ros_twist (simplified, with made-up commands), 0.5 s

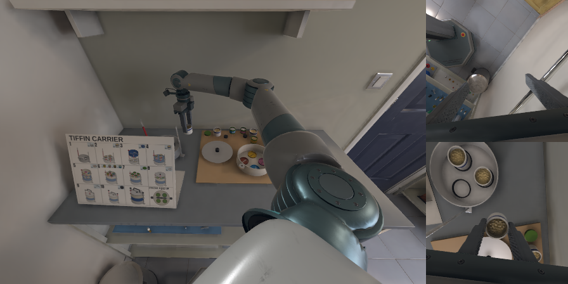R 679 -416 992, -1 0 -100, 43 -90 -1, 48. L 198 554 1193, 0 0 -100, 0 100 0, 128. Base. Head -45 41. Camera 113 -59 1463, 53 -53 -66, -70 -71 0

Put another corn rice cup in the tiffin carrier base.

right_twist: {linear: {x: 0.023, y: 0.177, z: -0.031}, angular: {x: -0.01, y: 0.00, z: -0.03}}
right_gripper: {position: 0.045}
left_twist: {linear: {x: 0.001, y: 0.001, z: -0.001}, angular: {x: 0.00, y: 0.00, z: 0.00}}
left_gripper: {position: 0.128}
cmd_vel: {linear: {x: 0.000, y: 0.000}, angular: {z: 0.000}}
head: {pan: 0.00, tilt: 0.00}
